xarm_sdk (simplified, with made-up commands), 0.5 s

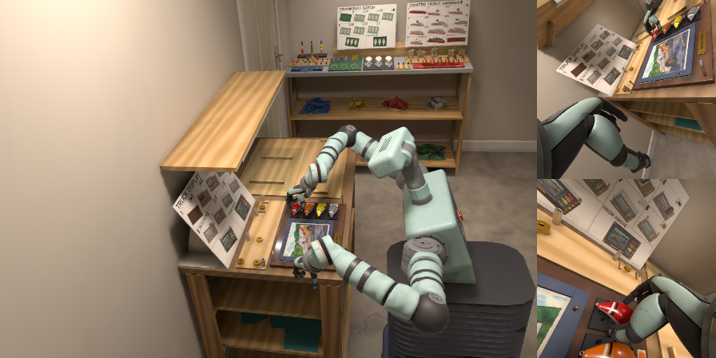R 586 -123 40, 3 4 -100, 92 -40 1, 25, tips 13 13 104, 12 66 105, 6 37 61. L 481 337 110, 0 0 -100, -82 57 0, 41, tips 13 -2 104, 12 -76 105, 5 -37 62. Base. Camera 295 1300 1085, 22 -82 -53, -97 -20 -10
right.set_servo_cartesian([585.8, -123.5, 40.1, 179.5, -3.0, 66.3])
right.set_gripper_position(266)
right.move_thumb(12.5, 13.3, 104.2)
right.move_index(12.5, 65.5, 105.5)
right.move_middle(5.7, 36.7, 60.7)
left.set_servo_cartesian([480.7, 337.2, 109.7, -179.8, 0.0, -124.7])
left.set_gripper_position(437)
left.move_thumb(12.6, -2.3, 104.4)
left.move_index(12.3, -75.7, 105.3)
left.move_middle(5.5, -36.9, 62.2)
base.move(0.0, 0.0, 0.0)

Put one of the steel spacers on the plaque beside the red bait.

right.set_servo_cartesian([586.0, -123.7, 60.5, 179.5, -3.0, 66.3])
right.set_gripper_position(274)
right.move_thumb(12.6, 13.4, 104.2)
right.move_index(13.0, 65.5, 105.5)
right.move_middle(5.7, 36.8, 62.1)
left.set_servo_cartesian([480.7, 337.3, 109.7, -179.9, 0.0, -124.7])
left.set_gripper_position(439)
left.move_thumb(12.7, -1.7, 104.4)
left.move_index(12.2, -75.4, 105.3)
left.move_middle(5.5, -36.9, 62.3)
